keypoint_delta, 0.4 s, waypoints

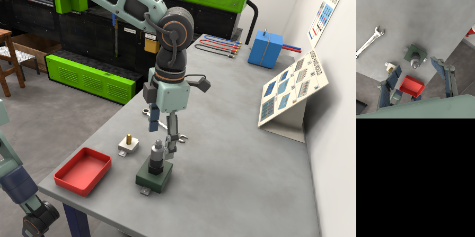R 13 404 439, 0 100 0, 42 0 -91, 96. Camera 1413, 9 60 80, 99 -14 0

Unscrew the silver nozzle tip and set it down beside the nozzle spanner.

R497540500517501462483500538
